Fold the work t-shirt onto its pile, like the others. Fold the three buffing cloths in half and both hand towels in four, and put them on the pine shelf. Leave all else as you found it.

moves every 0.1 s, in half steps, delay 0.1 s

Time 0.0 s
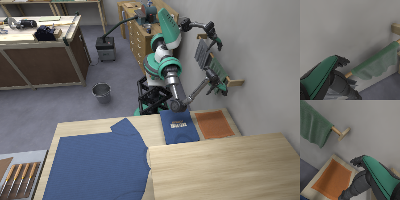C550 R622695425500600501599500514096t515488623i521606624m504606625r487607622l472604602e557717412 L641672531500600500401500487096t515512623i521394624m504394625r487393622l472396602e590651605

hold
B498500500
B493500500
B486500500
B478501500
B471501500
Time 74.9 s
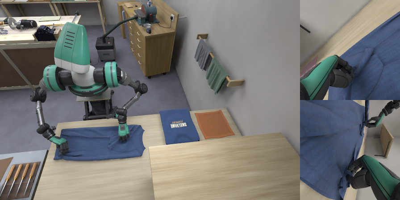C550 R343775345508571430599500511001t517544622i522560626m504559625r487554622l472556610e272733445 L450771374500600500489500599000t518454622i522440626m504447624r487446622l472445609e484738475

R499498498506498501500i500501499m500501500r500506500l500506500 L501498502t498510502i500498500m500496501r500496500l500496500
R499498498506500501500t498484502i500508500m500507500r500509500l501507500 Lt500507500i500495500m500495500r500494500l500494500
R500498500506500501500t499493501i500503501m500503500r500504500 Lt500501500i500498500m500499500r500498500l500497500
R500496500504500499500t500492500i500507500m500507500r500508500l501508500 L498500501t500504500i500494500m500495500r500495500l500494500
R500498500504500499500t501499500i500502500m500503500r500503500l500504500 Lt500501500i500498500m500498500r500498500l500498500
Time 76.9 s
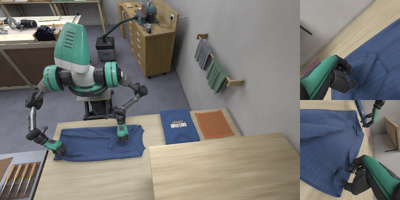C550 R342768341505592462599500512033t515523624i521571625m504571625r487572622l473574610e275731425 L449766371500600500488500599023t515472625i521434625m504434625r487434622l472432609e484739468

R496478486528500503500 L496482486r500501500l500501500
R497482488523500502500 L498486489t500499500i500501500m500501500
R499488491516500502500 L500490493
R501494497508500502500 L499494496
hold
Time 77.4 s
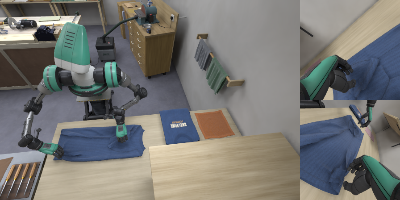C550 R341764338502599484599500512033t515523624i521571625m504571625r487572622l473574610e280729413 L448762367500600500488500599021t515471625i521435625m504435625r487435622l472433610e483740463

hold
hold
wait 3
B497498500
B488492500
B478486500
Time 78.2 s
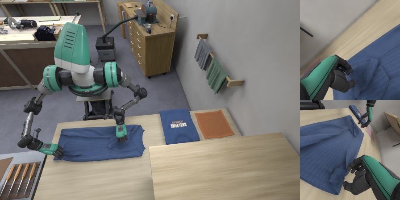C550 R341764339501599485599501512033t515523624i521571625m504571625r487572622l473574610e280729413 L448762367500600500488500599020t515471625i521435625m504435625r487435622l472433610e483740463

B474483500
B477485500
L500500500 B486491500
hold
hold
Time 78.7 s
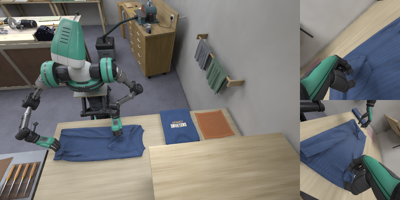C550 R331763350502599484599500512033t515523624i521571625m504571625r487572622l473574610e271729423 L438761379501600499488501599020t515471625i521435625m504435625r487435622l472433610e474740473

hold
hold
hold
hold
R502500499
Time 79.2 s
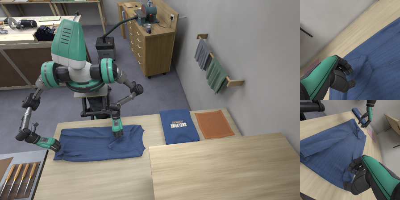C550 R332763349502599484599500512033t515523624i521571625m504571625r487572622l473574610e271729423 L439761378500600500488500599020t515471625i521435625m504435625r487435622l472433610e474740473

hold
hold
R499498503t500499500 L497498499
R500498507i500501500m500501500r500501500 L487496494500508500500t500501500i500499500m500499500r500499500l500499500
R502498513503500501500t500497500i500502500m500502500r500502500l500502500 L473492484500516500500t500503500i500498500m500498500r500498500l500498500
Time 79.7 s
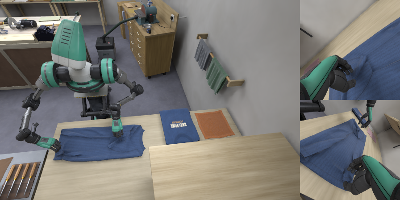C550 R332763349502599484599500512034t515522624i521571625m504571625r487572622l473574610e271729423 L439761377500600500489500599020t515471625i521435625m504435625r487435622l472433610e474740473

R502496521506500501500i500502500r500502500 L456488474500524500500t500504500i500496500m500496500r500496500l500497500
R501494528507500500500t500497500i500503500m500503500r500502500l500503500 L445488467500530500500t500502500i500498500m500498500r500498500l500498500
R502494532507500500500r500502500 L438486464500532500500t500504500i500496500m500496500r500496500l500496500
R502496532507500500500t500498500i500503500m500503500r500503500l500502500 L436488465500534500500t500502500i500498500m500498500r500498500l500498500
R502496532507500500500t500498500l500502500 L435490466500534500500t500506500i500495500m500495500r500495500l500495500
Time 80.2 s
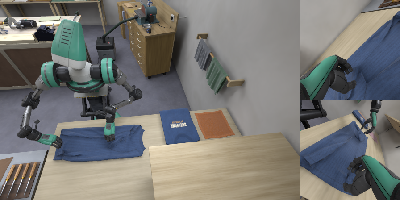C550 R333762356501599489599500512041t515519624i521575625m504575625r487575622l473577610e269729426 L425758369500600500514500599029t515475625i521431625m504431625r487430622l472428610e472741461

R502496532506500501500t500497500i500502500m500502500r500503500l500503500 L433490467498534501500t500502500i500499500m500499500r500499500l500498500
R501496531506500501500t500497500i500502500m500502500 L433490467498534501500t500506500i500494500m500494500r500494500l500494500
R501498531507500500500i500502500m500502500r500502500l500502500 L433494467500534500500t500501500i500498500m500498500r500499500l500498500
R501498531507500500500t500497500i500503500m500503500r500502500l500502499 L431496468501534502500t500506500i500493500m500493500r500494500l501494500
R501498531507500500500r500502500l500502499 L430496469499534503500t500502500i500499500m500499500r500499500l501499500
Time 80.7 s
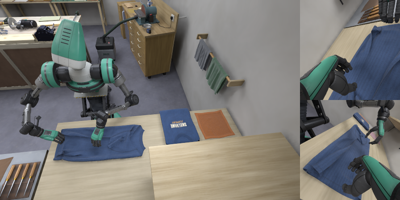C550 R333761365500600495599500512047t515516624i521578625m504578625r487579622l473581610e266728430 L407756360501600500546499589040t515480625i521426625m504426625r487425622l472423610e465741444

R501498531507500500500t500497500i500503500m500503500r500503500l500503500 L430496469498534501500t500507500i500494500m500494500r500494500l500494500
R502500532506500501500 L430498469498534501500r500495500
R500500533503500501500 L427498469498532501500
R499500534 L425500470500532500500
R499500534 L423502469500532500500
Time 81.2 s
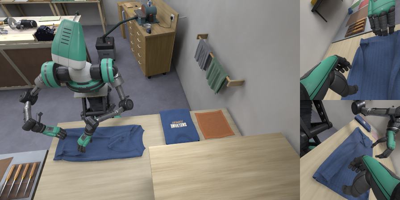C550 R333761374500600499599500511054t515513624i521581625m504582625r487582622l473584609e262726434 L387756351500600500571500570053t514487625i521419625m504419626r487418622l472416610e455739430

R500502533 L423504469499532503500
R500502533 L421504471499532503500e455468450
R500504533 L421506471498530501500e455460450
R500504533 L424506471498530501500
R500504533 L423508474498532501500
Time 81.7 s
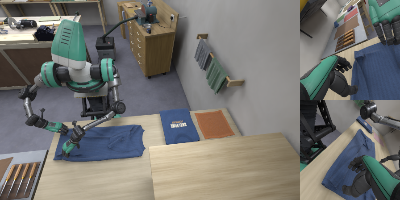C550 R333762383500600499599500511054t515513624i521581625m504582625r487582622l473584609e258723441 L366757343501600500589499545054t514488625i521419625m504419626r487418622l472416610e441731415

R499506532 L424512478498534501500
R499508527 L425516480499532503500e434448465
R499514524502500499500 L431526486499528503500e441444469
R502520521501500497500 L442534488499522503500e442452481
R502522513501500497500 L458538494498514504500e453470490
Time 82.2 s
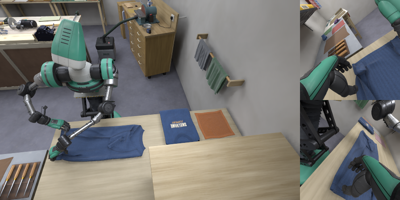C550 R332765391501600500599499511054t515513624i521581625m504582625r487582622l473584609e255720447 L346762338500600500599500517054t514488625i521419625m504419626r487418622l472416610e422718405

R500520507 L473534496498508504500e467482498
R501512504 L489520498
hold
L500500500
hold
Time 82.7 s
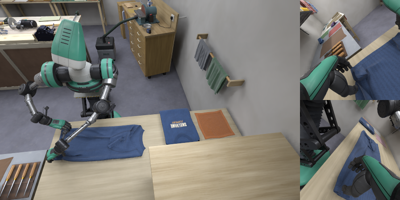C550 R333768392501600500599499511054t515513624i521581625m504582625r487582622l473584609e255721450 L341768337498600500599502511054t514488625i521419625m504419626r487418622l472416610e414713404

R500500500 L498502501
R501512497 L494512502
R502524496501498497500 L491526504e486492500
R503530498 L488532503e483490499
R503528498 L491528501500500500500e479492502
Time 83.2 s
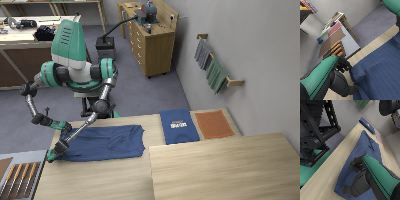C550 R333772392503600501599497512054t515513624i521581625m504582625r487582622l473584609e256722450 L339772337498600500599502512054t514488625i521419625m504419626r487418622l472416610e412712404

R503518498 L494516502e487496502
L498504501
Lt501500500
hold
hold
hold
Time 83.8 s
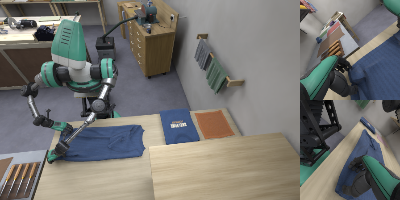C550 R333775391503600500599497512054t515512624i521581625m504582625r487582622l473584609e257724450 L338775337498600500599502511054t515488625i521419625m504419626r487418622l472416610e410711404

L500500500
R500502500 L500504500
R500506500 L500506500
R501506502 L500506500
R501506502 L498506501
R500506500 L498506501
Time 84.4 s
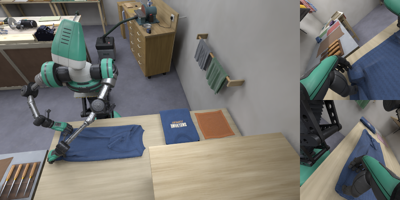C550 R333776391503600500599497512054t515512624i521581625m504582625r487582622l473584609e257724450 L338776337498600500599502512054t515488625i521419625m504419626r487418622l472416610e409711405

R500506500 L500506500
R500506500
R500506500 L500504500
L500506500t500500499
Rt501500500
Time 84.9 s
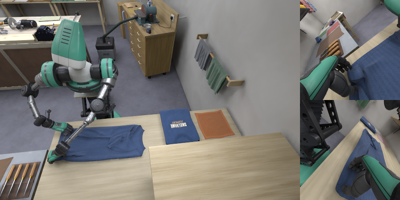C550 R334777391503600500599497512054t515512624i521581625m504581625r487582622l473584609e257725450 L338777337498600500599502511054t515488624i521419625m504419625r487418622l472416610e408711405

R500506500 L502506499
Lt501500500
Rt501501501m501500501 L500506500m501499500
Lt501500501
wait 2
Rt500502500i500499500m500499500r500496500l500496500 Lt500497501i500501500m500501500r500504500l500503500
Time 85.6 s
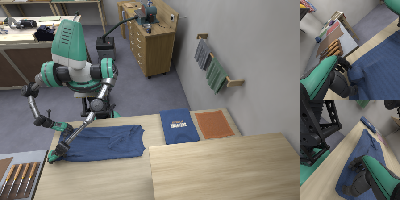C550 R334777391502600500599498512054t515512625i521581625m504581625r487582622l473584609e257725450 L338777337498600500599502511054t515488624i521419625m505418625r487418622l472416610e407711405

R500506500t500511499i500494500m500497500r500494500l500494500 L503506501t501490500i500505500m499503500r500506500l500506500
R503506501t501521497i500489499m500494499 L504508499t501481498i500510499m500505499
Rt502531493i499484497m500491498r500495500l500496500 L504508499t502471493i500515497m500508498r500504500l500504499
R502506499t502526493i499485497m500489498r500494500l500494500 Lt502471492i500515497m500509498r500504500l500504500
R502504499t501512496m500491499r500492500l500492500 L503504501t502483495m500508499r500506500l500506500
